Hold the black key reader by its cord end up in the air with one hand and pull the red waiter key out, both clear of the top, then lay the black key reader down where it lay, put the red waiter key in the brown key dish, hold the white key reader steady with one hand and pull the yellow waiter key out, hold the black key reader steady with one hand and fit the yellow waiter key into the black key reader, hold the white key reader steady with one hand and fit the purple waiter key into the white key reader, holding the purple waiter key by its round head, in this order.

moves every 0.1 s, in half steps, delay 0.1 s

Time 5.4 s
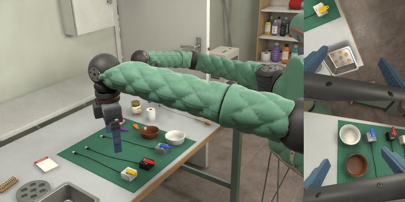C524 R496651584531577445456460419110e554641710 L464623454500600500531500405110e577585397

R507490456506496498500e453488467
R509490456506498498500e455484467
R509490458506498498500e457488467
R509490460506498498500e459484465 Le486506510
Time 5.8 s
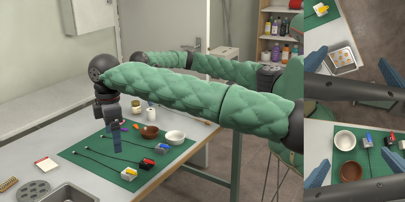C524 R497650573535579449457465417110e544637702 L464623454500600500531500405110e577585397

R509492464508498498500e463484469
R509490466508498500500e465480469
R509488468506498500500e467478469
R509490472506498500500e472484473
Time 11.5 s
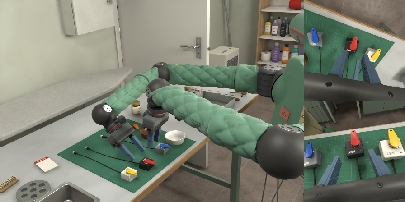C524 R476681521563567461447500415059e506639652 L491660510485598509447500415032e568601399

R520530488
R520526488
R516516490
R510504494
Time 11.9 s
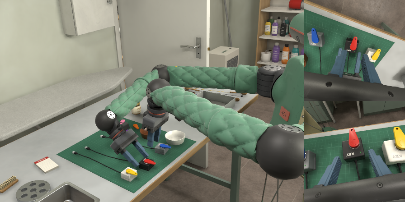C524 R480687519563567461447500415059e506642651 L491660510485598509447500415032e568601399

R506500498
R504498498
R502498498500498502471
hold
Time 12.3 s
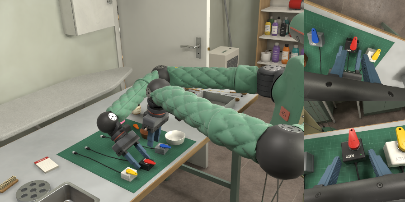C524 R481688518563567461447500415059e506642651 L491660510485598509447500415032e568601399

R502496500500500500500
hold
hold
hold
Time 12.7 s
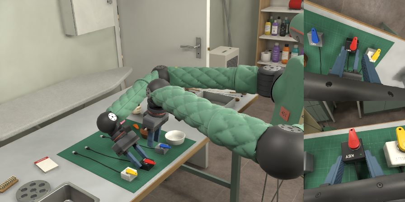C524 R480688518563567461447500415044e506642651 L491660510485598509447500415032e568601399

R502482498e496494490
R504466498e494488488 Le494502506
R504444498e494482486
R504434500e494482488
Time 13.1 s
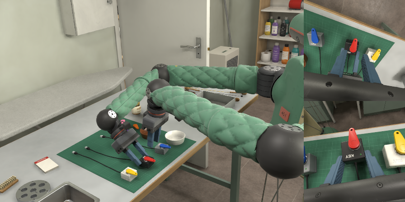C524 R481684518563567461447500415044e506640651 L491660510485598509447500415032e568600399

R502438500e496484490
R502456498e496494490
R502476498e496496488
hold
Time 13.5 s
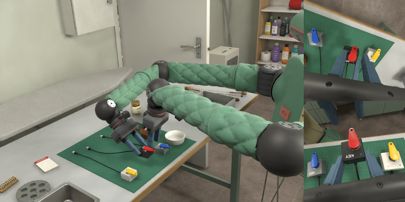C524 R481673518563567461447500415044e506635651 L491660510485598509447500415032e568599399

R502496500
hold
hold
hold
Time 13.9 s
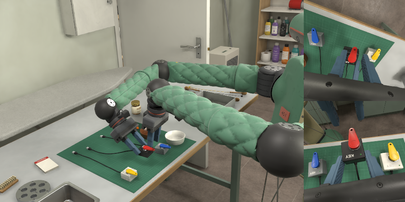C524 R481672518563567461447500415044e506635651 L491660510485598509447500415032e568600399

L502504500
L500514500
L498522500500500498500
L498528502
L498524502
